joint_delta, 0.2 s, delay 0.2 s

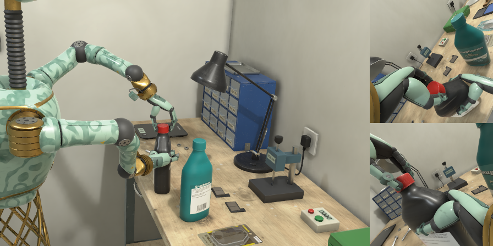R joints 90 -10 34 79 -18 60 54, 490 123 129, 31 93 -18, 95 -32 1, 52, tips 13 7 107, 18 72 107, 4 71 106. L joints 125 36 56 97 88 48 -131, 488 128 218, 0 0 -100, -97 24 0, 30, tips 25 -19 104, 17 -63 106, 2 -59 105. Torso joints 779. Camera 106 -1180 726, 31 89 -34, 95 -31 6

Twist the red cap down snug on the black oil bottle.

R502503499498486487511485t500516500i500494500m500489498 L499504503501507497483514t495510500i499490500m500490500
